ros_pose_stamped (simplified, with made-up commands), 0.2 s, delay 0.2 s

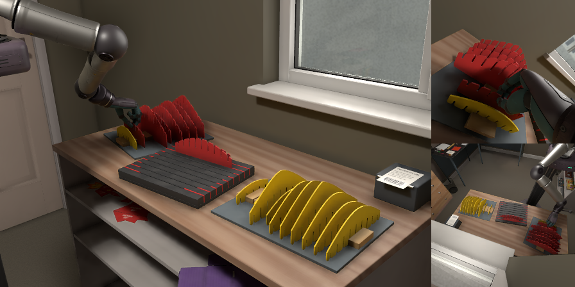R 547 113 78, 24 -4 -97, 96 -16 24, 0, tips 15 40 124, 24 54 125, 7 54 125, -10 40 65, -21 39 59. Base. Camera -291 -1329 632, 61 70 -37, 75 -67 -4
pose: {position: {x: 0.5470, y: 0.1132, z: 0.0784}, orientation: {x: 0.756, y: 0.643, z: 0.080, w: 0.093}}
gripper: {position: 0.0000}
thumb: {thumb_x: 0.0152, thumb_y: 0.0397, thumb_z: 0.1238}
index: {index_x: 0.0236, index_y: 0.0544, index_z: 0.1250}
middle: {middle_x: 0.0066, middle_y: 0.0543, middle_z: 0.1248}
ring: {ring_x: -0.0102, ring_y: 0.0402, ring_z: 0.0652}
little: {little_x: -0.0214, little_y: 0.0395, little_z: 0.0588}
base: {forward: 0.0000, left: 0.0000, turn_left: 0.000}

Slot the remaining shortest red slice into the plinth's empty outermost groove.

pose: {position: {x: 0.5457, y: 0.1115, z: 0.1010}, orientation: {x: 0.753, y: 0.646, z: 0.079, w: 0.092}}
thumb: {thumb_x: 0.0160, thumb_y: 0.0530, thumb_z: 0.1190}
index: {index_x: 0.0224, index_y: 0.0486, index_z: 0.1231}
middle: {middle_x: 0.0055, middle_y: 0.0464, middle_z: 0.1221}
ring: {ring_x: -0.0102, ring_y: 0.0402, ring_z: 0.0607}
little: {little_x: -0.0204, little_y: 0.0405, little_z: 0.0550}
base: {forward: 0.0000, left: -0.0001, turn_left: 0.000}
